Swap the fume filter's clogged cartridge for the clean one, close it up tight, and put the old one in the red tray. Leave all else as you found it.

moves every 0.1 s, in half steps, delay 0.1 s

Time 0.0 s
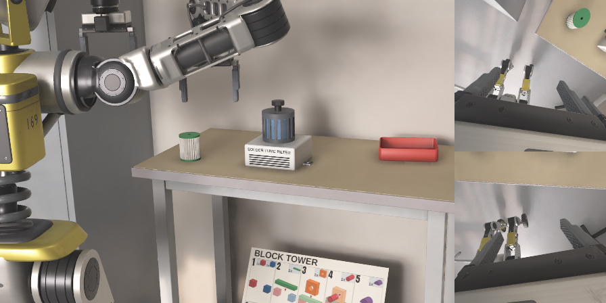C516 R488577643500600500599500484110e517526577 L426558671500600500599500484110e357519662

hold
B500500497
B500500489
B500500478
R501500498 B500500467
B500500457
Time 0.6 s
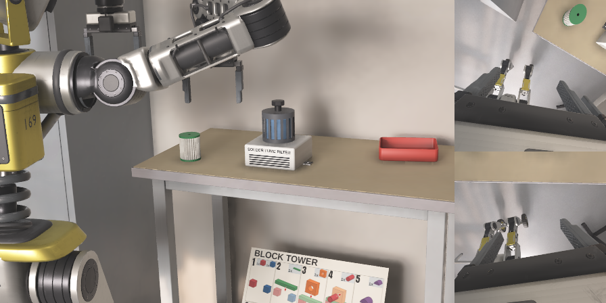C516 R492577637500600500597500478110e517526569 L432558669500600500598500478110e362519664

R501500498 L503500499 B500500448
B500500440
R501500498 B500500434
B500500428
B500500424
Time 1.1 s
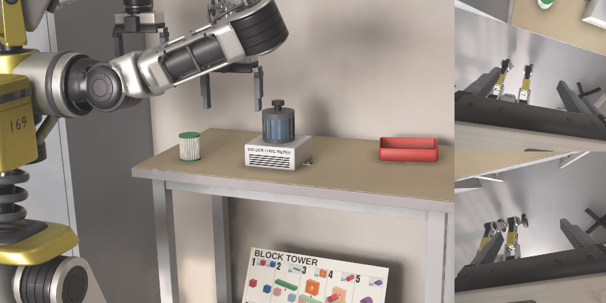C516 R503577612500600500590500456110e512527540 L452558657500600500590500457110e383519668

B500500421
B500500420
B500500421
B500500423
B500500427
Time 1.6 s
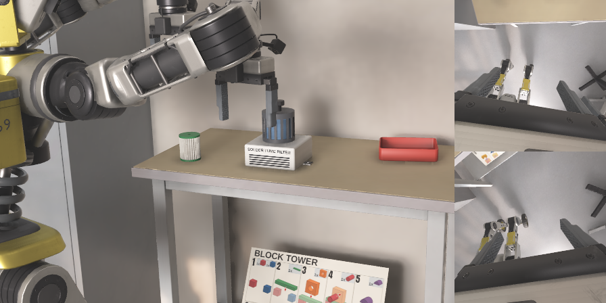C516 R508577578500600500573500432110e496527506 L473558635500600500573500432110e410519666

B500500432
R500500500 B500500439
B500500447
B500500455
B500500465
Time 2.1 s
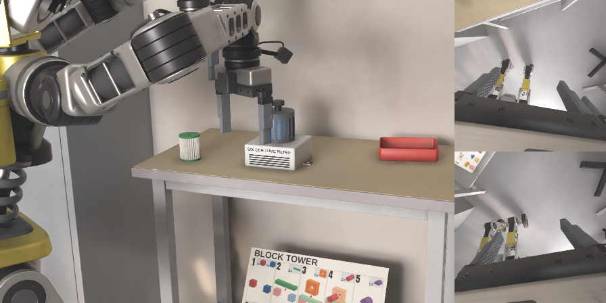C516 R506577552500600500556500417110e478527485 L484558616500600500557500418110e429519660

B500500475
R501500503 L499500502 B500500487
L498500504 B502500496
R501500503 B510500500
B523500500
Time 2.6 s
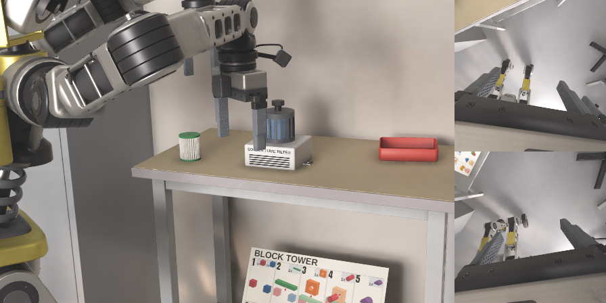C516 R505577547500600500552500415110e475526482 L486558612500600500553500415110e434519659

B536500499
B547500499
B555500499
B560500499
B563500498
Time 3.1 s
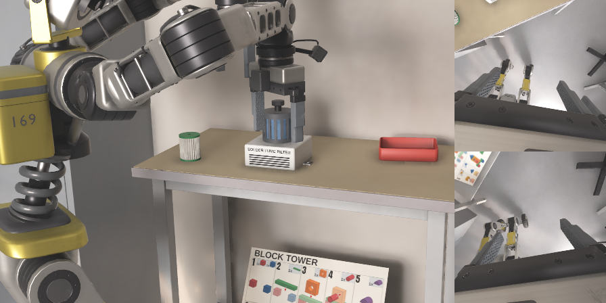C516 R527577561500600500552500415110e497526495 L508558626500600500553500415110e456519672

B564500498
B561500499
B556500499
B548500499
B539500499
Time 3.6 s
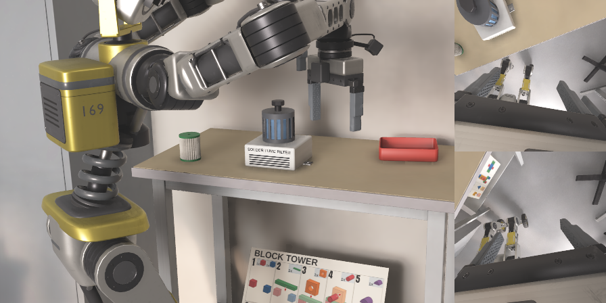C516 R555577577500600500552500414110e523526511 L536559642500600500552500415110e483519689

B527500500
B514500500
B504500504
B501500514
B503500529
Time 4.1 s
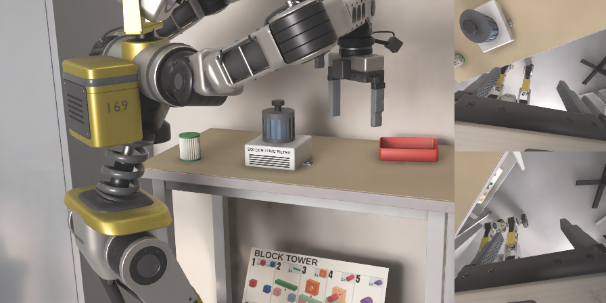C516 R561577582500600500553500415110e531526517 L542558647500600500554500416110e488519693

B506500544
R503500504 B508500556
L499500502 B509500565
R499500502 L499500502 B509501571
B509501572
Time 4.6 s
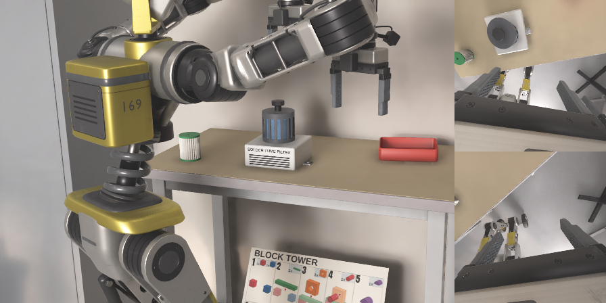C516 R568577610500600500570500428110e552526539 L535558669500600500570500429110e473519703

L499500502 B509501569
B509500563
R500500500 B507500554
B505500542
B503500528
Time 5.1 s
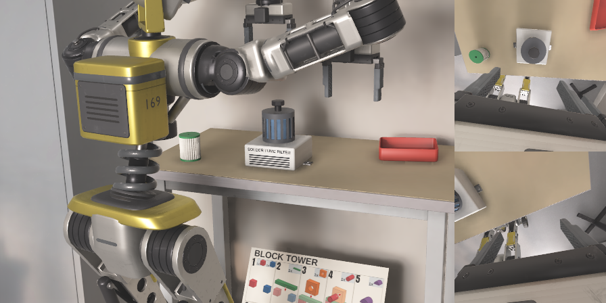C516 R569577639500600500584500445110e569525567 L523558690500600500584500446110e456519709

R499500497 B502500512
R502500496 L504500497
R502500496
hold
hold
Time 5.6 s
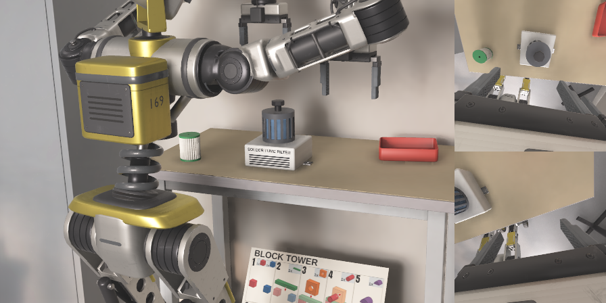C516 R568577641500600500585500447110e570526569 L522558691500600500585500448110e454519709

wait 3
R501500498
R505500496500502500500
R506502492502506501500e498504492
R509502491501508503500e497504489
R510502490501510503500e498510487
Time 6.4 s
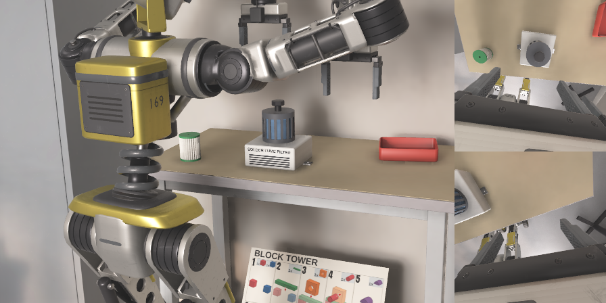C516 R569577640500600501583501445110e570527567 L522558691500600500585500448110e454519709

R512504486501510503500e498516483
R515506485503512504500e497518480
R513508484503514506500e497520480
R513510484503514506500e497522480
R513512484502514505500e499528484
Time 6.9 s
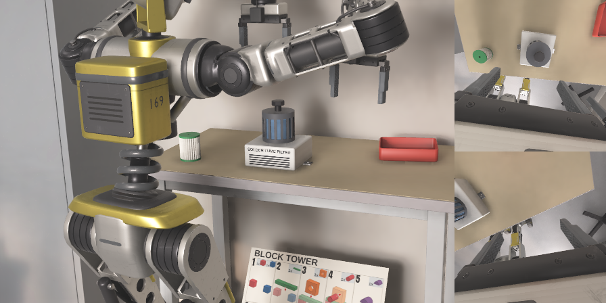C516 R573579636495600503577506436110e569533563 L522558691500600500585500448110e454519709

R510514485501514507500e499530484
R508516489502512510500
R506518492503512511500e502536488
R503520495502512510500e505540491
R501522498502508510500e505536498
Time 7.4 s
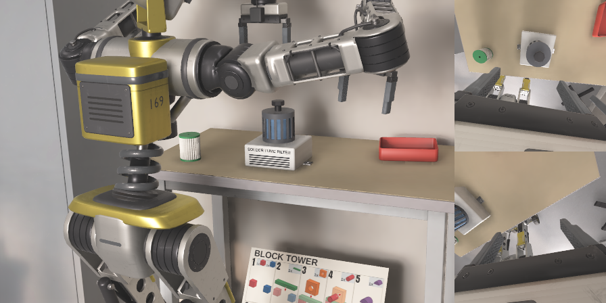C516 R575583633488599507567513427110e570542560 L522558691500600500585500448110e454519709

R498524504502506510500e507536504
R495522509500506509500e512538511
R493520512497504510500e514534516
R492518516498502508500e514528521
R491518518498500508500e513526523
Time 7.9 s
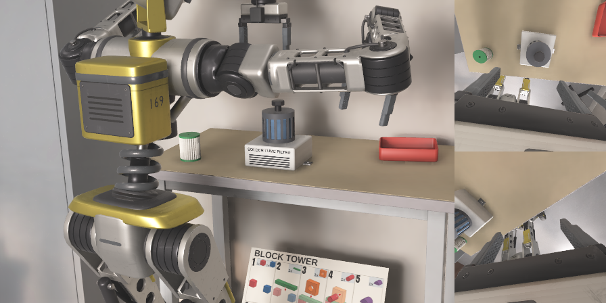C516 R574589635479598507562519424110e572551562 L522558691500600500585500448110e454519709

R491514520497498505500e516528529
R492512523496496503500e515516531 Le500498500
R492508523495496502500e517506532
R492504523494496499500e517502536
R493504521492494498500e513498534 Le501498498
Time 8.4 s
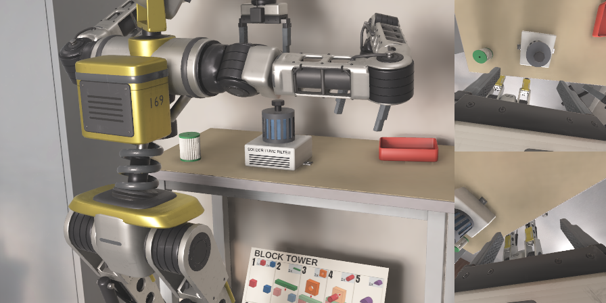C516 R572592641475597503563518425110e576555571 L522558691500600500585500448110e454519709

R495502518493494496500e513496532
R498498517492496494500e511490531 Le501498498
R499498515492498494500e510488528
R501496514492498494500e507486524 Le502506501
R502496510494498494500e504486522
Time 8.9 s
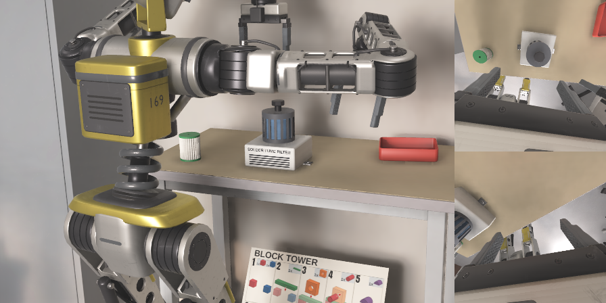C516 R571592646480598495567510426110e579552579 L522558691500600500585500448110e454519709

R502494508495498493500e503486520
R503494506495498493500
R504494505494498494500
R503496504496498495500e501488507
R504496502497500496500e500484504
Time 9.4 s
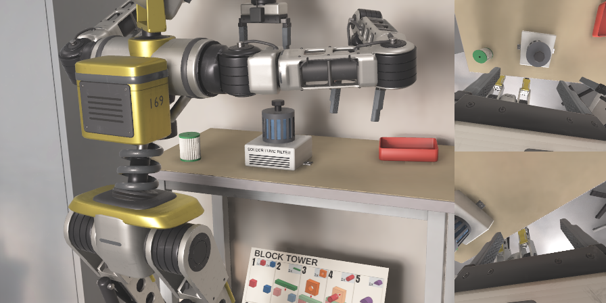C516 R572591648486598489568502427110e580549583 L522558691500600500585500448110e454519709

R502496501499500497500
hold
hold
L506518501500520500460
R499500502 L513540500500544500460
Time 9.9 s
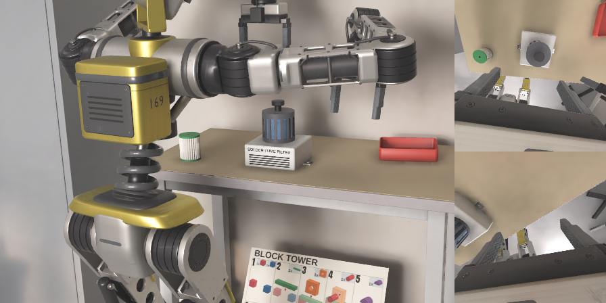C516 R572590648487599488568500427110e580548583 L523559691500600500584500446110e455520709

L521566500500568500460
L527582501500586500500
L524586501500594500500
L522578501500594500500
L513558500501578498500
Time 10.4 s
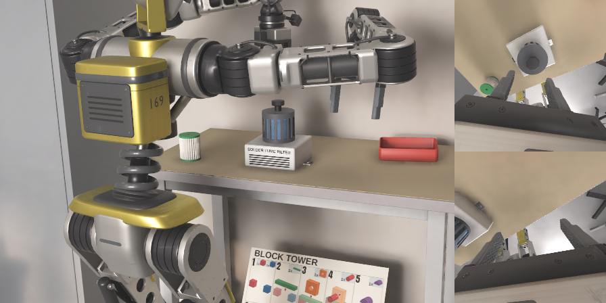C516 R572590648487599488568500427110e580548583 L528578691500600500528500404058e460533711

L509536500501556498500
L502516501500528500500
L500506500500510500500
L500500500
hold
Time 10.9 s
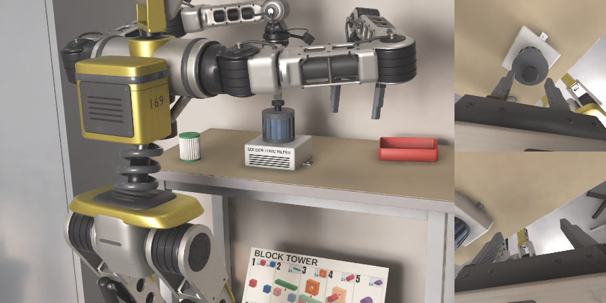C516 R572590648487599488568500427110e580548583 L530585691500600500493500400058e461537712

hold
hold
L500514500500498500500
L501528498
L500532500
L500528500
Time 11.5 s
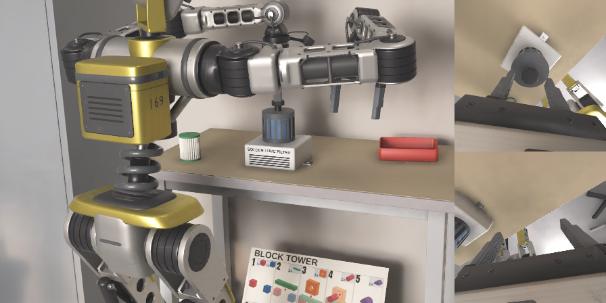C516 R572590648487599488568500427110e580548583 L530589691500600500494500400058e461539712

L500524500500498500500
L500518500
L500510500
hold
hold
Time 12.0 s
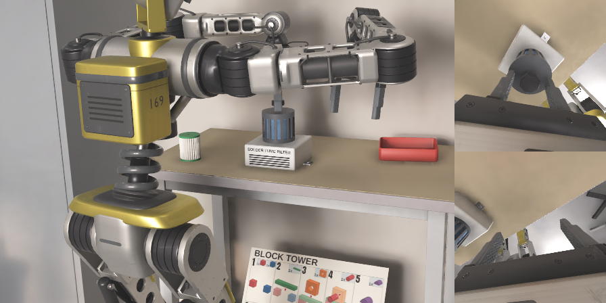C516 R572590648487599488568500427110e580548583 L530593691500600500495500400058e461541712

L500500500500500500462
hold
hold
hold
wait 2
L501500498500468500500
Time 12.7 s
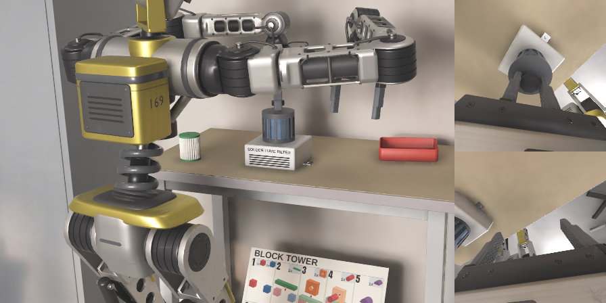C516 R572590648487599488568500427110e580548583 L530593691500600500495500400034e461541712

L501500498500434500500e499488497
L501500498500408500500
L500500500500396500500
L500498500500390500500
L501498498500388500500
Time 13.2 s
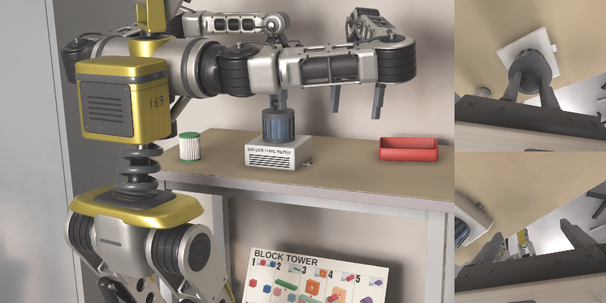C516 R572590648487599488568500427110e580548583 L530593691500600500562500422034e461538712

L501498498498388499500
L501498498498388499500
L501498498500386500500
L501498498501386498500e497482496
L501498498501388498500
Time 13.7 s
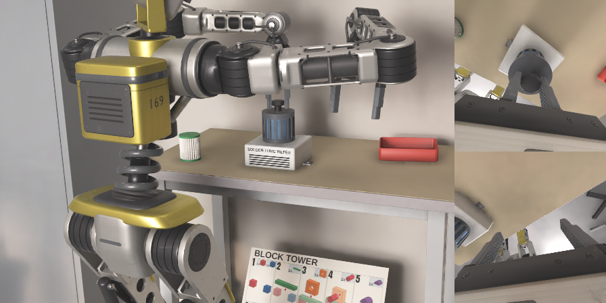C516 R572590648487599488568500427110e580548583 L530593691500600500599500515034e461535711

L501498498501388498500
L501498498499388497500
L501498498501388498500
L501498498501388498500e498476492
L501498498501388498500
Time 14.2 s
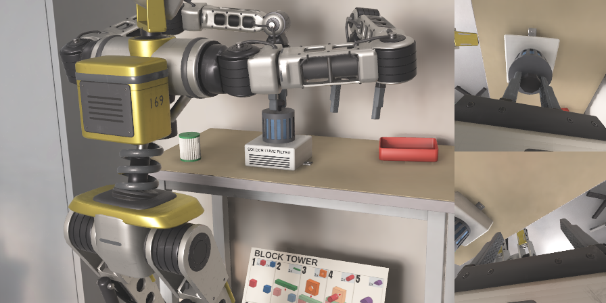C516 R572590648487599488568500427110e580548583 L530593691500600500537500593034e461531710

L501498498500388500500
L501496498500388500500
L500496500500388500500
L500496500500388500500
L500496500500388500500
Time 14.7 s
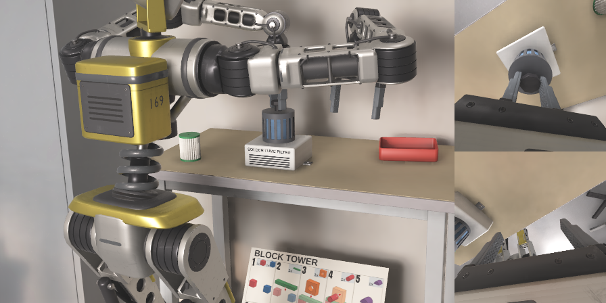C516 R572590648487599488568500427110e580548583 L530593691500600500439500579034e461526708

L501496498500388500500
L500496500500388500500
L500496500500386500500e501472480
L500496500500386500500
L500496500500390500500
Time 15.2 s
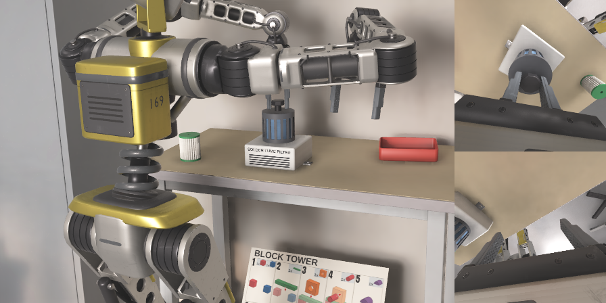C516 R572590648487599488568500427110e580548583 L530593691500600500401500486034e461520703

L500496500500402500500
L500496500500420500500
L500496500500454500500
hold
hold
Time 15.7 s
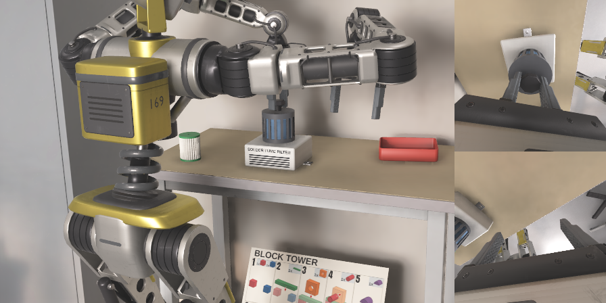C516 R572590648487599488568500427110e580548583 L530593691500600500432500427034e461517701

L500496500500500500512
hold
hold
hold
L498500499502504501500
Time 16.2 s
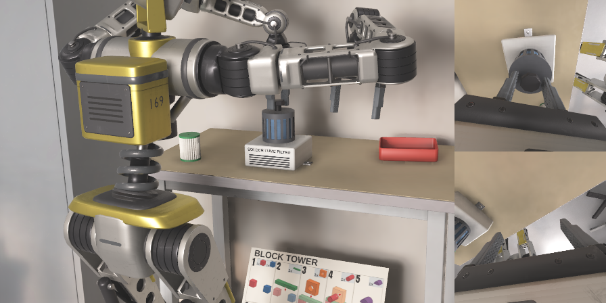C516 R572590648487599488568500427110e580548583 L530592691501600500432500427046e461517701

L498500499502530501500
L501500498500560500500
L500502500499586502500
L499502502499604502500
L500502500500610500500
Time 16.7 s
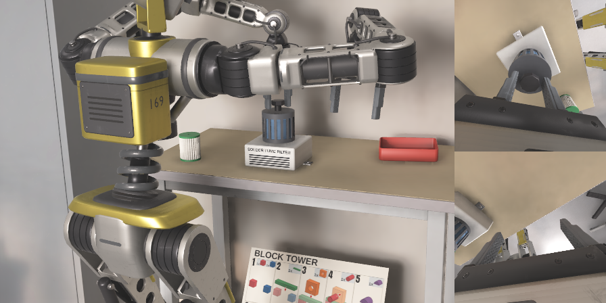C516 R572590648487599488568500427110e580548583 L530593691500600500402500479046e461521704

L500500500500612500500
L500500500500612500500
L502500501500612500500
L500502500500612500500
L500502500500612500500
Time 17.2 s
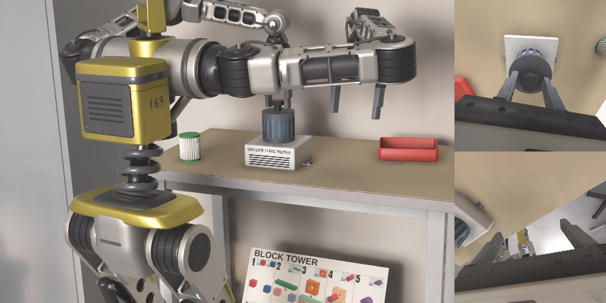C516 R572590648487599488568500427110e580548583 L530593691500600500432500574046e461527708

L500500500500612500500
L501500498500612500500e499512506
L500500500500612500500
L500500500500612500500
L500500500500612500500
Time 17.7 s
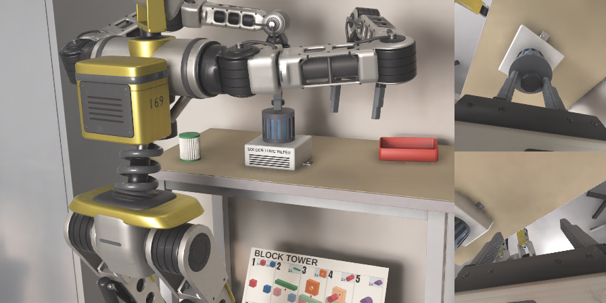C516 R572590648487599488568500427110e580548583 L530593691500600500529500596046e461531710

L500502500500612500500
L500500500500612500500
L500500500500612500500
L500500500500612500500
L498502499500612500500
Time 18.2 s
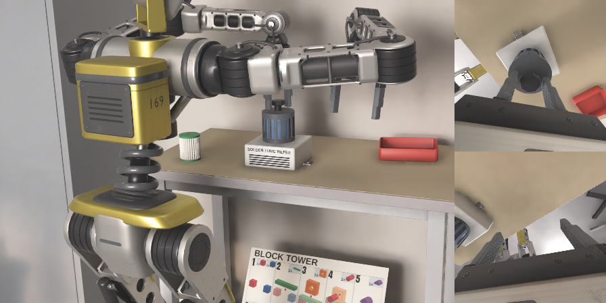C516 R572590648487599488568500427110e580548583 L530593691500600500597500523046e461536711

L500502500500612500500
L500500500500610500500
L500500500502596501500e503502499
L500500500502576501500
L501500498500544500500
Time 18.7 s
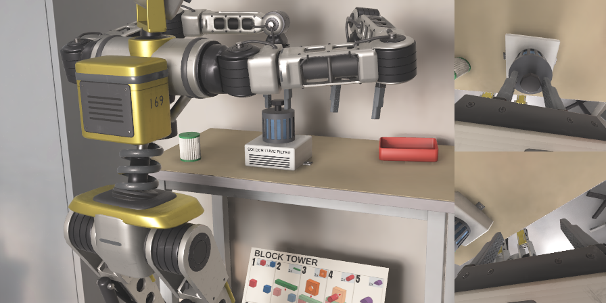C516 R572590648487599488568500427110e580548583 L530593691500600500578500437046e461538712

hold
hold
L500500500500500500474
hold
hold
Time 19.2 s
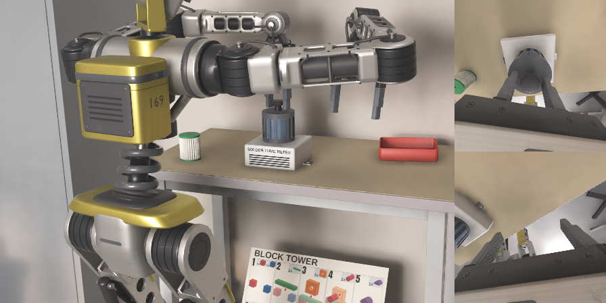C516 R572590648487599488568500427110e580548583 L530593691500600500573500432034e461538712

hold
L500500500500496500500
L500500500500476500500
L500500500500452500500
L500500500500424500500
L500500500500402500500
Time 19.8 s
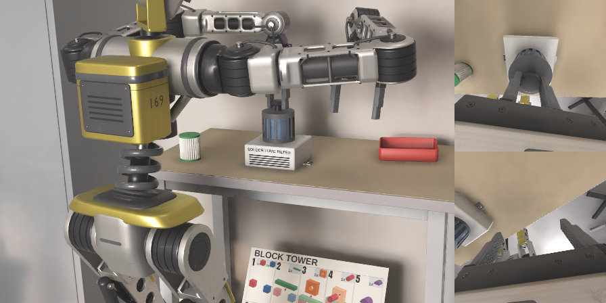C516 R572590648487599488568500427110e580548583 L530593691500600500588500452034e461537712

L500500500500392500500
L500498500500390500500
L500498500500390500500
L500498500500390500500e497478494
L500498500500388500500
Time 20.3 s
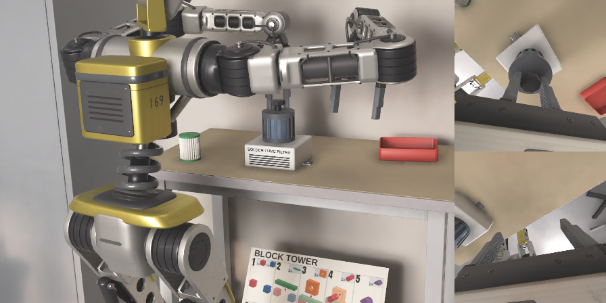C516 R572590648487599488568500427110e580548583 L530593691500600500588500547034e461534711

L500498500500388500500
L500498500500390500500
L500498500500390500500
L500498500500390500500
L498498499500390500500
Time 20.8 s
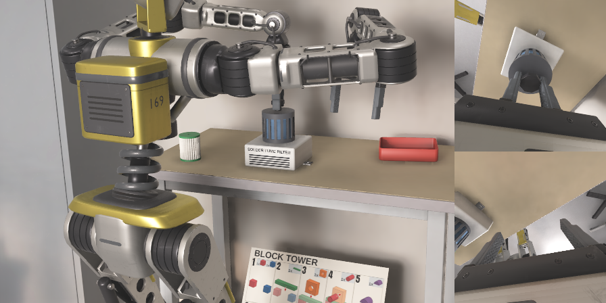C516 R572590648487599488568500427110e580548583 L530593691500600500505500600034e461530709

L498498499500388500500
L498496499500388500500
L498496499500390500500
L499496497500390500500
L499496497500390500500e502472483
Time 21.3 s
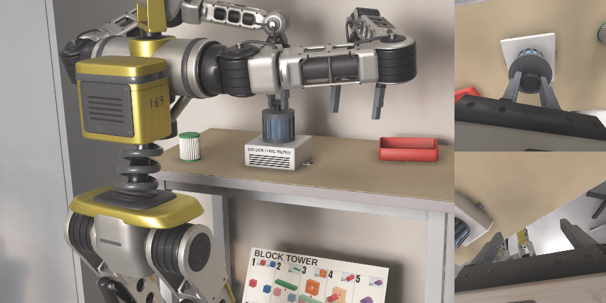C516 R572590648487599488568500427110e580548583 L530593692500600500417500555034e461525707

L499496497500394500500
L499496497500412500500
L499496497500436500500
L499496497500466500500
hold
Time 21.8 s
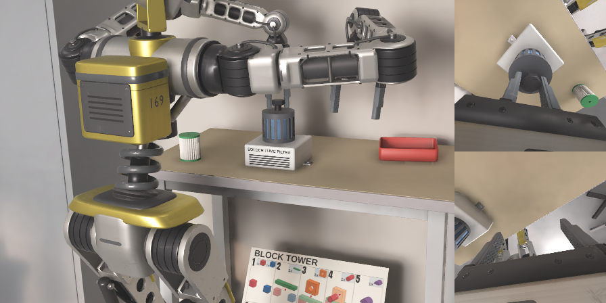C516 R572590648487598488568500427110e580548583 L530593692500600500402500480034e461521704

hold
L501496498500500500512
hold
hold
hold
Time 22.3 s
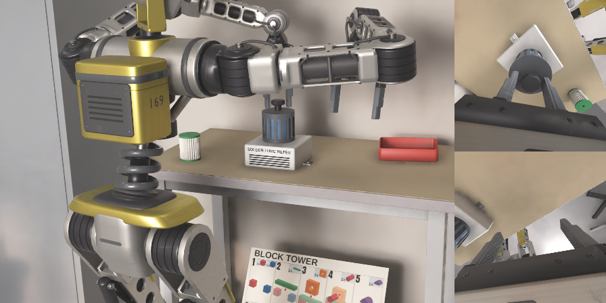C516 R572590648487599488568500427110e580548583 L530592691500600500402500478046e461521704

L499500502500506500500
L500500500500530500500
L500500500500560500500
L500502500500588500500
L499502502500604500500
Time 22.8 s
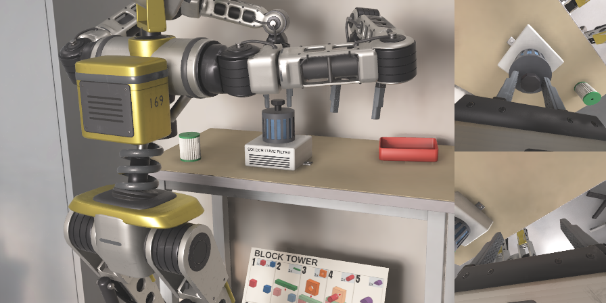C516 R572590648487599488568500427110e580548583 L530592691500600500400500509046e461523706

L500500500500610500500
L500500500500612500500
L500500500500612500500
L500500500500612500500
L500500500500612500500
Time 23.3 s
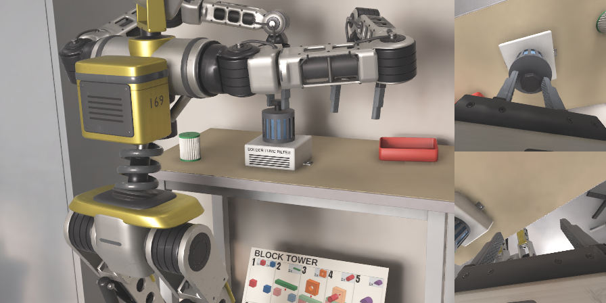C516 R572590648487599488568500427110e580548583 L530592691500600500456500590046e461529709

L500502500500612500500
L500502500501612498500
L500500500500612500500
L500500500500612500500e501508503
L500502500500612500500
